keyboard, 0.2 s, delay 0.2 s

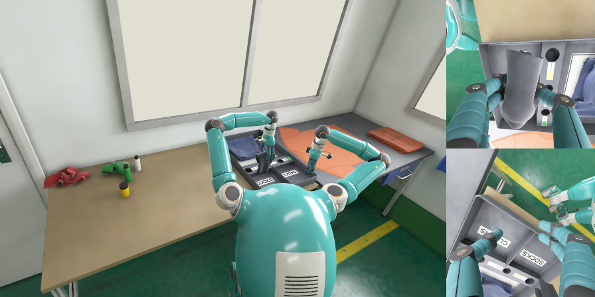R 538 775 1019, 0 100 -1, -40 -1 -91, 59, tips 0 -39 145, 12 37 147, -12 38 147. L 294 742 1059, 4 100 -8, -39 9 92, 15, tips 0 16 145, 12 -17 146, -12 -16 146. Base. Camera 1727, 5 55 83, 100 -8 0

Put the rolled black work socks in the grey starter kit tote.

L> x15 B 0 -3 -0.2
